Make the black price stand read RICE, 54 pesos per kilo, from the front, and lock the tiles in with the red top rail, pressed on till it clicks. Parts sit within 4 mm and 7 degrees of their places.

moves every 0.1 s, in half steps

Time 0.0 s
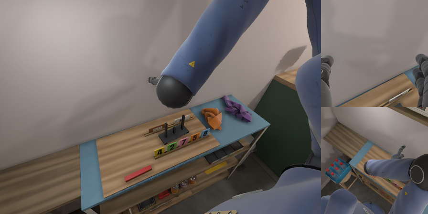C542 R514591395498547588599513495152t500408677i515590678m485590678e572464347

R499498497
R499494497
R499488497e500492504
R497478496e498482504
R498468495e497472505
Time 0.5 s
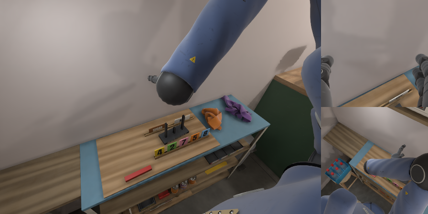C542 R514588395498547588599514495152t500408677i515590678m485590678e572461347

R498460495e501466507
R499450497e506458506
R499442497e512454504
R499444497e510454503
R499448497e506456506
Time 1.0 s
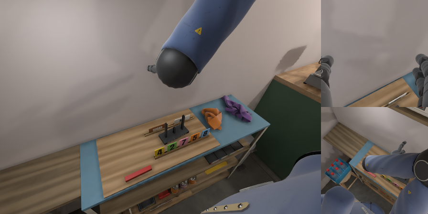C542 R514575395498547588599514495152t500408677i515590678m485590678e574450347

R499454497e502460505
R497456496e499462506
R497456496e499462506
R499454497e502460505
R499456497e500460504
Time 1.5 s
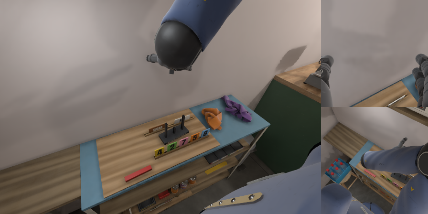C542 R514563395498547588599513495152t500408677i515590678m485590678e574438347

R500454496e502460505
R498456495e499460506
R497454496e501460507
R499454497e502460505
R499452497e504458505
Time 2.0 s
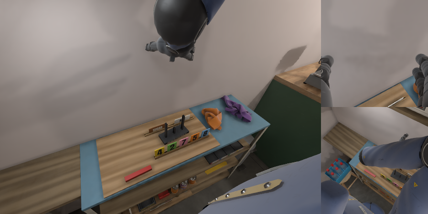C542 R514552395498547588599513495152t500408677i515590678m485590678e574427347

R500454496e502460505
R497454496e499460506
R497454496e499460506
R497454496e499460506
R500456496e501460507
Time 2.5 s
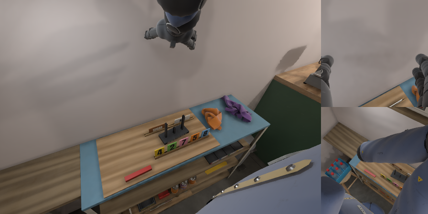C542 R514541395498547588599513495152t500408677i515590678m485590678e574415347

R500454496e502460505
R499454497e502460505
R497460496e494462506
R497470496e488468509
R497480496e491482509
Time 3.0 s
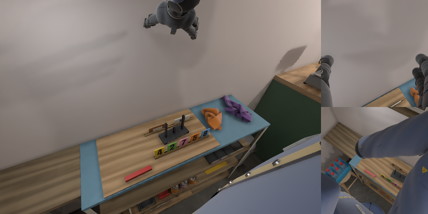C542 R514531395498547588599513495152t500408677i515590678m485590678e572405347

hold
hold
hold
hold
hold
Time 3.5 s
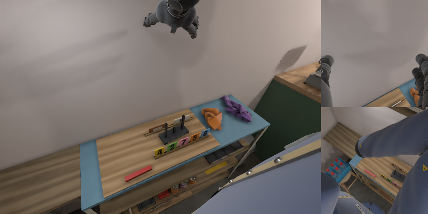C542 R514531395498547588599514495152t500408677i515590678m485590678e572404347

R498516492494504511500t500504500i500496500m500496500e504500500
R494538490485510524500t500512500i500488500m500488500e512506516
R494562486475520539500e531524553
R494582481463530553500t500510499i500490499m500490499e551544587
R495598475454540564500t500508499i500490499m500490499e568558605
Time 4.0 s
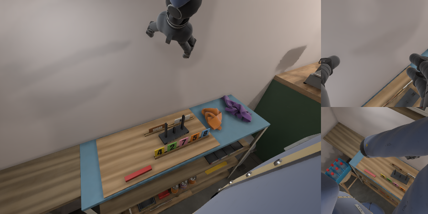C542 R513546392494563577587541473132t500421677i515576678m485576678e576408355

R496602469448548567500t500507500i500489500m500489500e582568613
R499598461445556568500t500506500i500488500m500488500e591578613
R498588458444564565500t500506500i500487500m500487500e599584608
R499580456443568560500t500507500i500488500m500488500e603590599
R503574456443572556500t500508500i500488500m500488500e609594593
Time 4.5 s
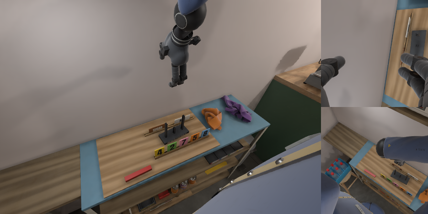C542 R513568383486584553538554425107t500431677i515560678m485560678e594425379

R495498497500500500500t500508500i500488500m500488500
Rt500509500i500488500m500488500
Rt500509500i500488500m500488500
Rt500510500i500488500m500488500
Rt500510500i500488500m500488500
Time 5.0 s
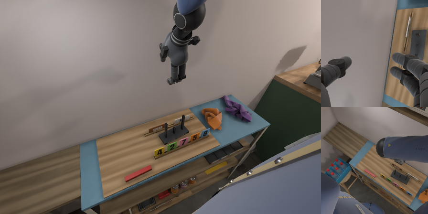C542 R512568383486584553538553424074t500445677i515541678m485541678e594425379

Rt500510500i500490500m500490500
Rt500512500i500495500m500495500
Rt500512500i500496500m500496500
Rt500512500i500498500m500498500
Rt500503499i500496499m500496499
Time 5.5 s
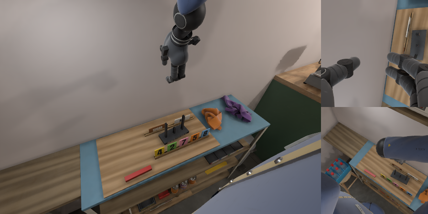C542 R512568383486584553538553425051t500460677i515533678m485533678e594425379

Rt500501500i500499500m500499500
Rt500504500i500498500m500498500 E494490
Rt500513497i500492498m500492498 E478464
Rt500521494i500486496m500486496 E457431
Rt500522493i500484496m500484496 E439401
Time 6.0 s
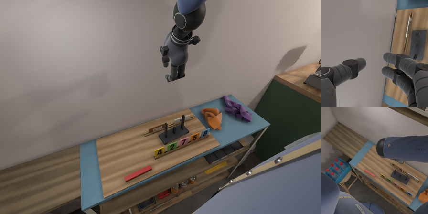C542 R512568383486584553538553425030t500473674i515526676m485526676e594425379

Rt500516495i500490497m500490497 E430387
Rt500508498i500495499m500495499 E434392
Rt500502500 E449418
hold
hold
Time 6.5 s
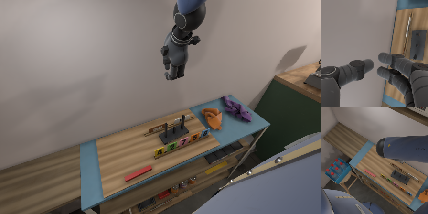C542 R512568383486584553538553425006t500487670i515516674m485516674e594425379

hold
hold
hold
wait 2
Rt500484506i500512504m500512504
Rt500478506i500517504m500517504
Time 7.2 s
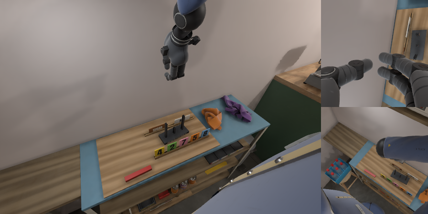C542 R512568383486584553538553425009t500485671i515517674m485517674e594425379

hold
Rt500490502
E501502
E507518
E516548
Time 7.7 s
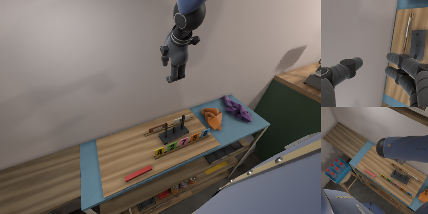C542 R512568383486584553538553425044t500466676i515532678m485532678e594425379

E528583
E536609
E540619
E536608
E526579
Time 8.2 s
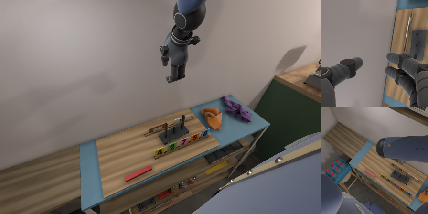C542 R512568383486584553538553425044t500466676i515532678m485532678e594425379

hold
hold
hold
hold
hold
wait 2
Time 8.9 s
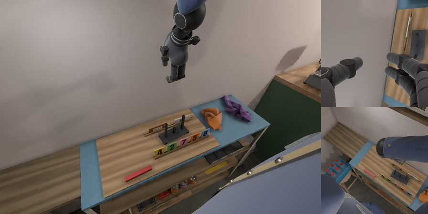C542 R512568383486584553538553425044t500466676i515532678m485532678e594425379

R507484504499510508500t500498500i500502500m500502500
R515470511497520516500
R529456520493534527500
R538450526490548537500e611500502
R542454525485556544500e623510504
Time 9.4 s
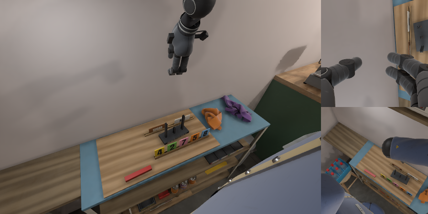C542 R518560388483584552509554416047t500464676i515534678m485534678e610424379

R541466522480560546500e627524512
R537482521476560547500e625538517
R536496519472560545500e620550520
R533510514468560544500e616560520
R533518509467560541500
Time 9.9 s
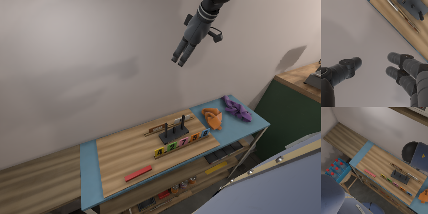C542 R527557393476586546450529418048t500464676i515534678m485534678e640432382

R530528504465560541500
R527536501461560540500
R528548497460560537500e593586517
R525556494459560534500e586586515
R523564489455560531500e580592514
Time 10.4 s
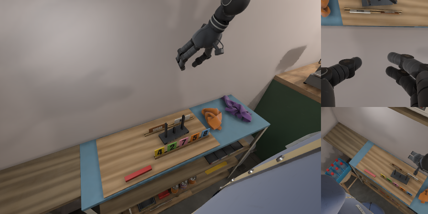C542 R535568394465589531410477463048t500464676i515534678m485534678e663452386

R523574487454560529500e578598512
R523582482453558526500e573598508
R523588476452558524500
R521590469451556519500
R520592465452554515500
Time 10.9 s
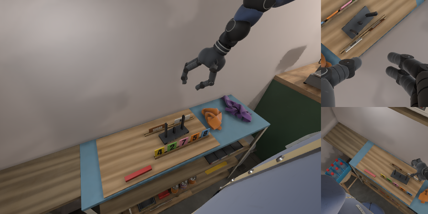C542 R541588389458589515413455522048t500464676i515534678m485534678e678475390

R518592460456550512500e544586502
R519592458458548511500e537578498
R518588453459544507500
R519588450460540505500
R518586447463536502500e528570499
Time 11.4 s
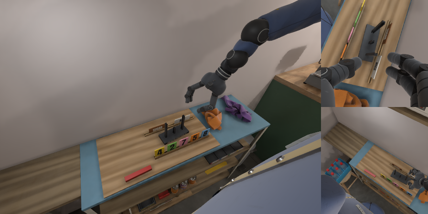C542 R546615377453588498441470575048t500464676i515534678m485534678e685495391

R519584445466534501500e520564498
R516572448470530500500e516556497
R512558453477524500500
R508538465483516501500
R506524477489510501500e516534491
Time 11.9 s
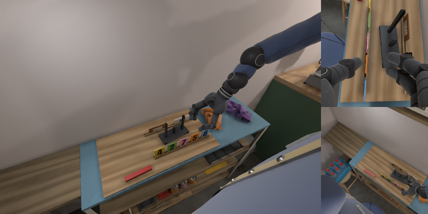C542 R549632365451586489462490592048t500464676i515534678m485534678e687508392

R502510488e516524491
R500502494498502499500e511514493
hold
hold
hold
hold
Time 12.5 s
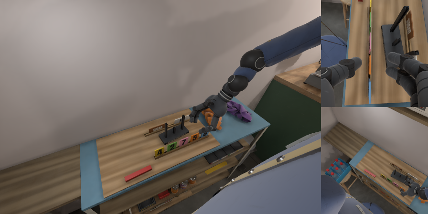C542 R550634364451586488464493593048t500464676i515534678m485534678e688511392

R499496497
R497494497
hold
hold
hold
R500514494t500508500i500492500m500492500e508526494
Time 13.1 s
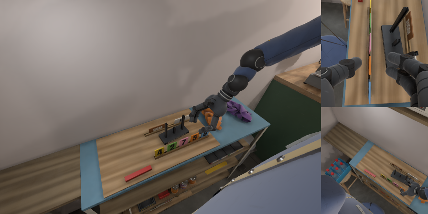C542 R550633364451586488464493593048t500464676i515534678m485534678e687510392

R501532492500498500500t500512500i500489500m500489500e513548494
R503550491500496500500t500512500i500489500m500489500
R503558491
R501558492502498501500t500506498i500496499m500496499e501550496
R500548494t500503500i500498500m500498500e510554491
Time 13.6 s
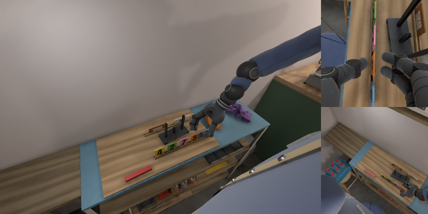C542 R550646362451586486462493592023t500477676i515523678m485523678e687522392

R499536496t500503500i500496500m500496500e510546489
R501524496i500497501m500497501e510532489
R501512498t500503499i500498500m500498500e508520490
Rt500512495i500491497m500491497e509508492
R499498497t500503499i500498499m500498499
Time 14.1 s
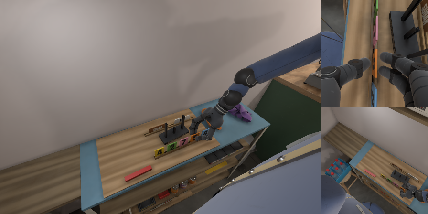C542 R550652362451586487462492592013t500483675i515518677m485518677e688529391

Rt500507498i500494498m500494498
Rt500497503i500500502m500500502
R497498497t500499503i500499502m500499502
Rt500499503i500499502m500499502
Rt500503501i500496501m500496501
Rt500505500i500495500m500495500
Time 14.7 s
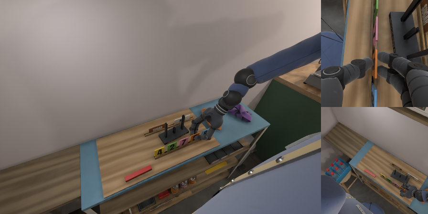C542 R550652362451586487462492592005t500486677i515514678m485514678e688529391

R499498497t500505500i500495500m500495500
R499496497t500501499i500499499m500499499
R499480497t500509496i500493497m500493497
R499460497t500517491i500486493m500486493
R494432498t500523487i500482491m500482491
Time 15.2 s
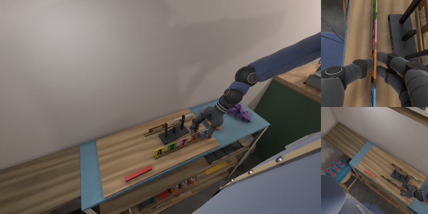C542 R550648362451586487462492592000t500489676i515511678m485511678e689528391

R487412502t500522488
R464404507501496498500m500482492e482448515
R441410512501494498500
R423416516500494500500e436446539
R418424518498492499500e429450539
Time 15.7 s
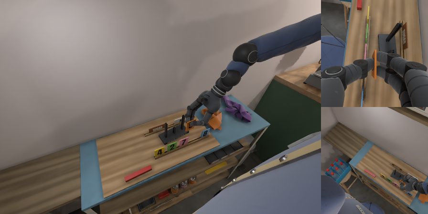C542 R540626365451586486459492591000t500490675i515510677m485510677e681515396

R415428520500492500500e430450537
R416438518500494500500
R421454515499496502500
R432472513499496502500
R455494508
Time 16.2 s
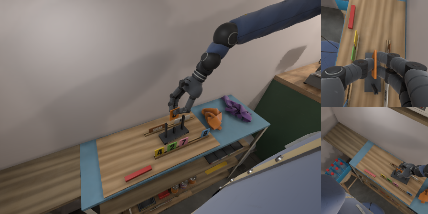C542 R519613370452586483454493589000t500490675i515510677m485510677e661506405

R475510504502500501500
R490514499
R497510497
hold
R499502497e507500498
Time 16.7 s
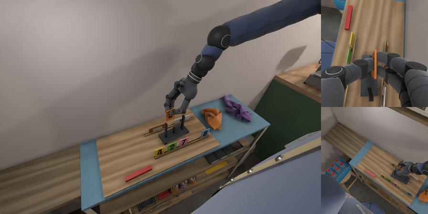C542 R516616371452586483454492589000t500490675i515510677m485510677e658508407

hold
hold
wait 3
R499498496
hold
R499498496
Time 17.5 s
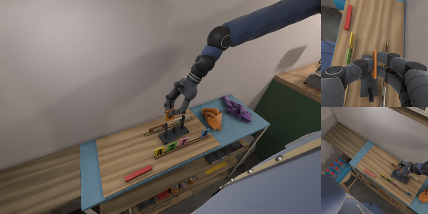C542 R516616371452586483454492589000t500490675i515510677m485510677e657507407

hold
hold
R501502498
R502506501499498497500
R504506501
R502504501499500497500
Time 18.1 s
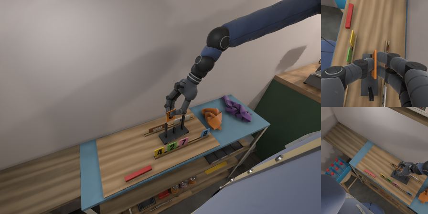C542 R517618371453586482453493588000t500490675i515510677m485510677e657508407

R500504500
R499504497
R499506497
R499506497
R499508497
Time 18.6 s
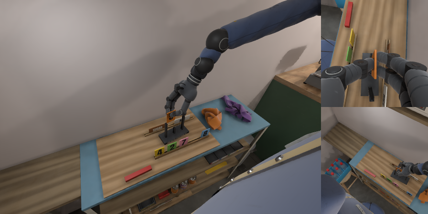C542 R517620372453587482454493588000t500490675i515510677m485510677e657509407

R499506497
R499504496
R498502495
hold
R499498497
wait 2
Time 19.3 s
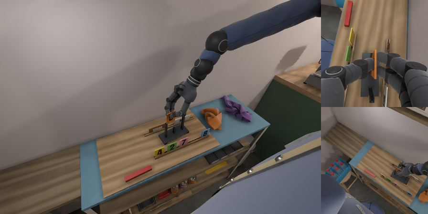C542 R517621371453587482454493588000t500490675i515510677m485510677e657510408

R499514496
R498530495e499518502
R497546497e497528503
R496552499e497534503
R499552497e499536502
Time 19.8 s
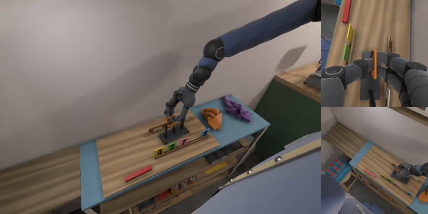C542 R516630371453587482454494588000t500490675i515510677m485510677e655515409

R501546496e499532502
R499542496502500501500e502532501
R499540497
R499546496
R499546497
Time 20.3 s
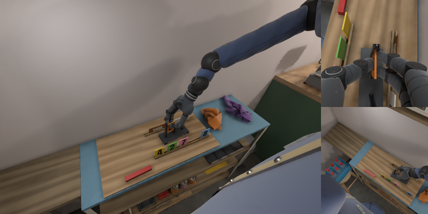C542 R517641371453587482454493588000t500490675i515510677m485510677e653523409

R499538497e498524499
R499528497e498516499
R499512496e503508499
hold
hold
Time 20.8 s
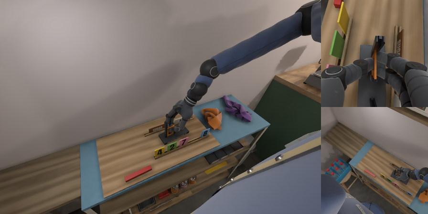C542 R517649371453587482454493588000t500490675i515510677m485510677e652527409

R499498497
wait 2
R499500497t500511495i500491496m500491496
Rt500501500i500499500m500499500
R499502497t500498500i500501500m500501500
Rt500497500i500503500m500503500
Rt500497500i500504500m500504500
Rt500492500i500508500m500508500
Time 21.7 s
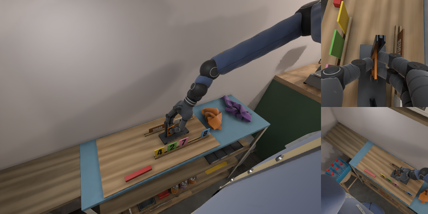C542 R517649371453587482454493588005t500486676i515514678m485514678e652527409

Rt500489500i500510500m500510500
hold
R499496497
R499494497t500498501
R499478497
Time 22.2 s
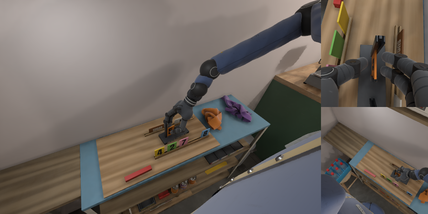C542 R517649371453587482454493588024t500476676i515523678m485523678e652527409

R499458497
R499432497e516458497
R499412497e514444496
R497396497e519434494
R494398492e517442493
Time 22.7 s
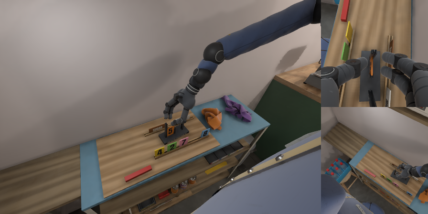C542 R517631371453586483454493588025t500476677i515523678m485523678e655516408

R483430464498502499500e491464501
R468472434497504501500e464496511
R457514416499506504500e447528518
R456540411498508506500e442552520
R460552414498510506500e444566517
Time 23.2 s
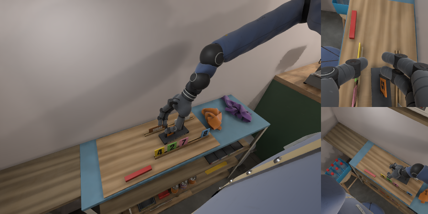C542 R508628354450585484459493591025t500476677i515523678m485523678e644516412

R462554419498508506500e443570512
R469554430499506504500
R476544445499506504500
R485532463
R491524478
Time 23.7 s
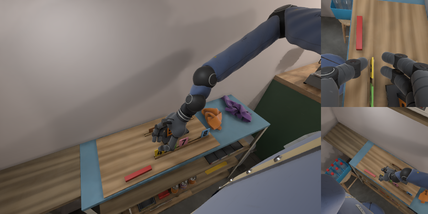C542 R502639341447584486464493593025t500476677i515523678m485523678e631531414

R495512490
R498504495
hold
hold
R502514501t500504500i500497501m500497501
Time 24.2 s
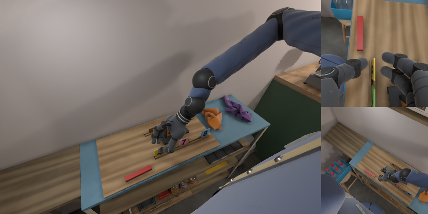C542 R501641339447583485464493593025t500476677i515523678m485523678e630533414

R503530503500498500500i500496501m500496501e516520495
R503542503t500504500m500496500e515526494
R500542500t500504499i500498499m500497499
R499536497t500501500i500498500
R499528496m500499500
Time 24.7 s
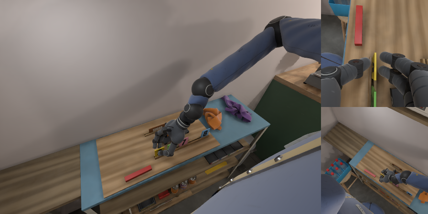C542 R501651340447583485463493593016t500481676i515519678m485519678e631540413

R499514497
hold
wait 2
Rt500505500i500494500m500495500
hold
Rt500505500i500494500m500495500
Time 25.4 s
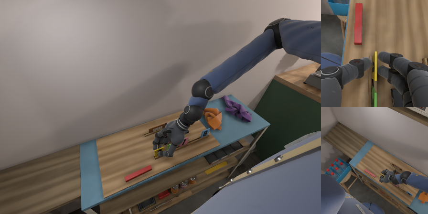C542 R501652340447583485463493593009t500483677i515515679m485516678e631542413

Rt500505500i500494500m500495500
Rt500505500i500494500m500495500
Rt500505500m500495500
R499488496t500501500i500498499m500499500
R499472496t500510495i500492496m500493497
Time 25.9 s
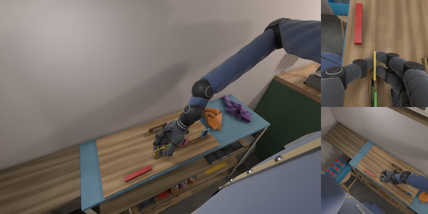C542 R502652340447583485463493593001t500487678i515510679m485511679e631542413

R499448497t500518490i500485492m500487493e501456504
R497420497t500524486i500480490m500482490
R498420499t500523488i500481491
R501444503m500482492
R504466506e520482496
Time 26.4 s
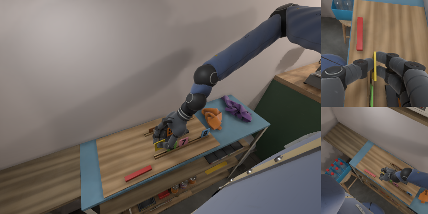C542 R502636341447583485463493593000t500489676i515509678m485510677e632530414

R506472506e534508493
R504474506e544542488
R504474506500498500500e553574480
R504474506e555596474
R509472511e557598469
